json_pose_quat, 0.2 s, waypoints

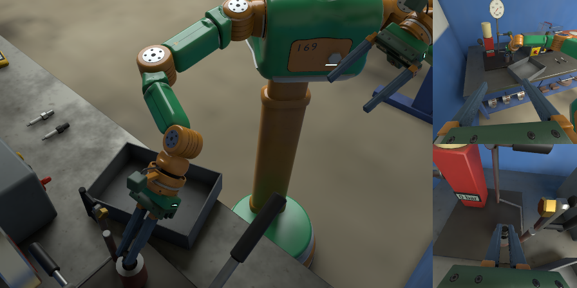R 521 -410 115, 53 -48 -70, -68 -73 -2, 13. L 317 7 312, 41 -76 -50, -85 -52 9, 80. Camera 859 -262 756, -68 3 -73, 4 100 0
{"right": {"position": [0.521, -0.410, 0.115], "rotation": [0.135, 0.857, -0.341, 0.362], "gripper": 0.013}, "left": {"position": [0.317, 0.007, 0.312], "rotation": [0.280, 0.766, -0.404, 0.415], "gripper": 0.080}}

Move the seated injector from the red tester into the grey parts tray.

{"right": {"position": [0.521, -0.410, 0.135], "rotation": [0.135, 0.858, -0.337, 0.364], "gripper": 0.000}, "left": {"rotation": [0.280, 0.765, -0.404, 0.416]}}
